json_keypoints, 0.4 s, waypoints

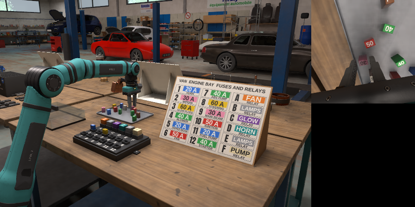R 848 103 42, 1 0 -100, -100 -4 -1, 30. Base. Camera -164 -961 483, 72 63 -28, 65 -76 -1
{"arm": {"points": [846.8, 102.8, 162.1, 872.5, 103.7, 42.3, 822.7, 101.6, 41.9]}, "base": [0.0, 0.0, 0.000]}

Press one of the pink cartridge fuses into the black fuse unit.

{"arm": {"points": [847.0, 102.6, 151.7, 872.5, 103.8, 31.8, 822.7, 101.1, 31.6]}, "base": [0.0, 0.1, 0.000]}
